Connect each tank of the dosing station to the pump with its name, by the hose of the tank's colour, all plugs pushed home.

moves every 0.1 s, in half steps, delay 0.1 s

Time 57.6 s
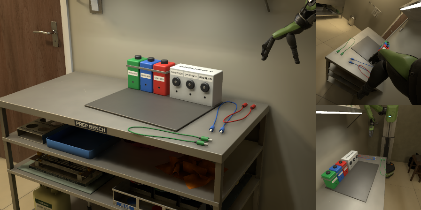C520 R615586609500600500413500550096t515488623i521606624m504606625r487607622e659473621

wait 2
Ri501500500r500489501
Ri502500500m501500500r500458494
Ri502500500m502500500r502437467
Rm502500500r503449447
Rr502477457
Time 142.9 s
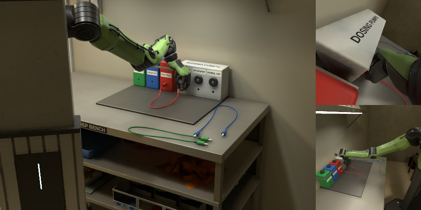C520 R533646715493598516584515449007t514538623i524563626m505559625r490541560e490595651

R504502527
R503506529
R503504529508496499500
R501500531
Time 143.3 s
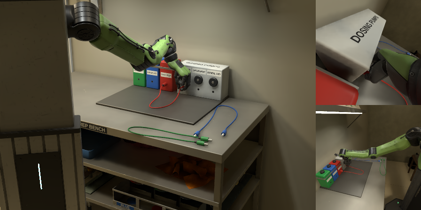C520 R533646715493598517584515449007t513538623i524563626m505559625r490541560e490595651

R501498531
R503496529506496499500
R506496527
R508498526
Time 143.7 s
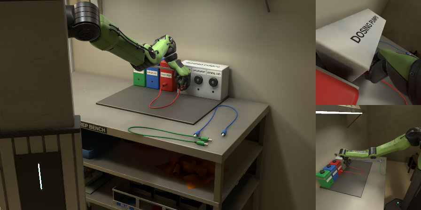C520 R533646715492598516584515448007t514539623i524563626m505559625r490541560e490595651

R506500527
R503500529
hold
hold
R503498531508496499500
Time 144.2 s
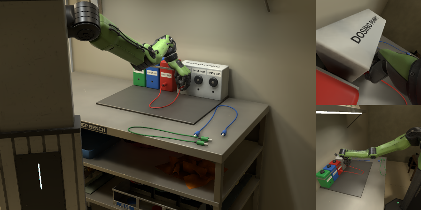C520 R533646715492598516584515448007t514539623i524563626m505559625r490541560e490595652

R502494535
R502496537508496501500
R500500536
R500504535t503516495i498486496m501489496
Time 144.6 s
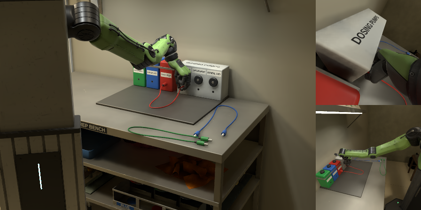C520 R533646716491598516584516448007t514539623i524563626m505559625r490541560e490594652

R502508535t503517494
R505506533i498485495m501488495
R507504532t503514495i498486496m501489496
R505504531t503508497i499489497m501491497
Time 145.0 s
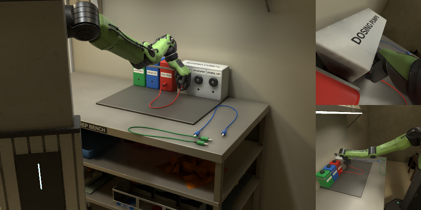C520 R533646716491598517584517448007t513540623i524564626m505560626r490541560e490594653

R503502533t502504499i499491498m501494498r500500501
hold
hold
R502506535t502505499m502493498r500499502
R502510537510496500500t503507498r500499501
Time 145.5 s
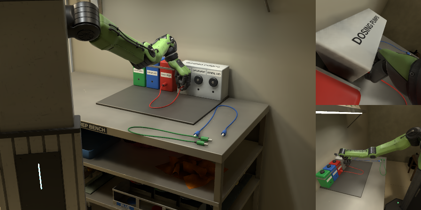C520 R533646716491598517584517448008t513539624i524565627m504560626r490541561e490594653

R500508538t503508497i499489497m502492497
R498506540
R500502538508494499500
R502498537
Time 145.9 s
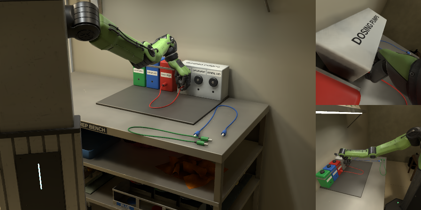C520 R533646716491598517583517448007t513540623i524565627m504561626r490541562e490593653

R506498535
R509500534509494497500
R507502534
R504504535
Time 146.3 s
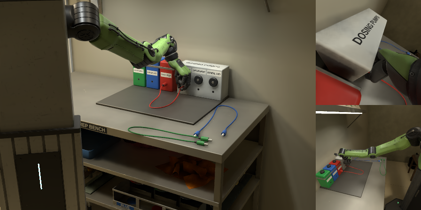C520 R533646716490598516584517448007t514541623i524565627m504561626r490541562e490593653

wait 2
R504500537510496500500
R504498539
R501500541
R500504540
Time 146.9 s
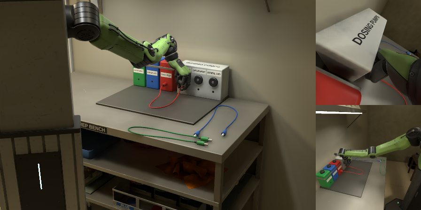C520 R533646716490598517583517448007t514541623i524565627m504561626r490541562e490593653

R501506541t502507498
R502510539m502490497
R506508537
hold
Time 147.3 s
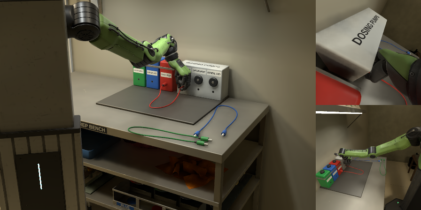C520 R533646716490598517583518448007t514541623i524565627m504561626r490541562e489593653

R506506537
hold
R504504539
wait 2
R503506533509494497500t501503499i499494499m501495499
R502504527507494495500t500499500i500499500m500499500
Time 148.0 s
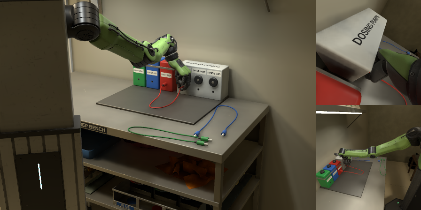C520 R533646716490598517583518448007t514541623i524565627m504561626r490541562e490593654

R501506520505494493500t500498500i500501500m500501500
R500506512t500497500i500502499m501502499
R497506504503498496500t500496500i500503499m501500499
R496504499501498496500t500490501i500505499m501504499r500500501
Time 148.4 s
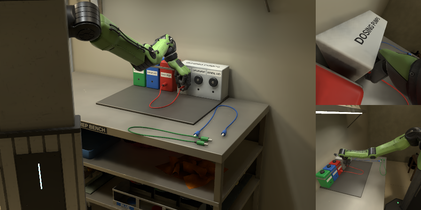C520 R533646717493598518585515450013t513539623i524568627m502566627r490541562e490595651

R497504493501498496500t501490501i500503499m502503499r500500502
R500502490499500496500t501491501i500499499m502503499r500500503
R502500490i500496499m503500499
Rm502499500
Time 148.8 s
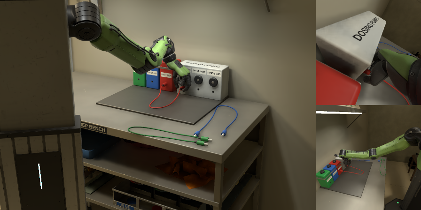C520 R533647716496598517586512450026t514529624i524572626m504570625r490540564e491598649

Rt501498500m501498500r500500501
R498496500
R491478494498500498500
R484458483497500493500
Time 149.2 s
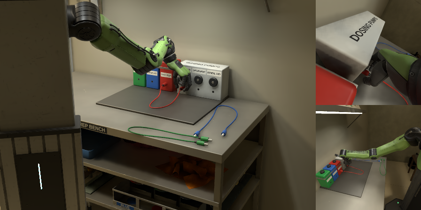C520 R533646715496598517586512450027t515526624i524568625m506568625r490540566e491598648

R477448466503502484500
R473454455510502477500
R474484459518502477500
R484512471524502480500
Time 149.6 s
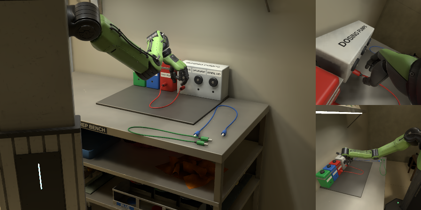C520 R529637709507598519586504449027t515526624i524568625m506568625r490540566e495602640

R494532485527500486500
R501540496526500490500
R502538500521500495500
R502528500516500499500
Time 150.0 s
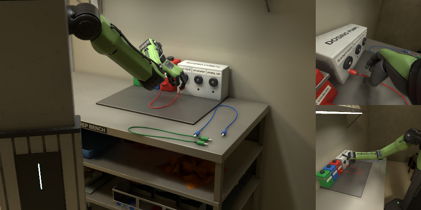C520 R528642706518591537586504449027t515526624i524568625m506568625r490540566e499608628

R500516502510500500500
hold
hold
hold
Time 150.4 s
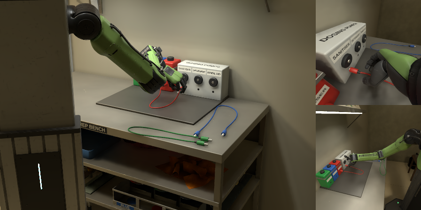C520 R528645706519588544586507450027t515526624i524568625m506568625r490540566e499609624

R507492507491500503500
R514484512483502505500
R517478519476502510500
R515476519473500514500
